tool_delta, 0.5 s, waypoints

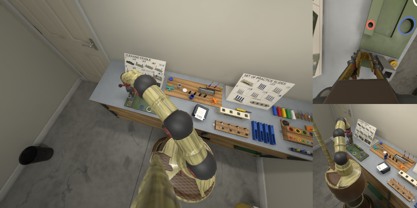R -242 967 516, -1 100 -1, 6 -1 -100, 25. Base. Camera 1015, 0 92 39, 100 -1 0

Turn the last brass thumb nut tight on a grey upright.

R502499500501501586515 B500500500
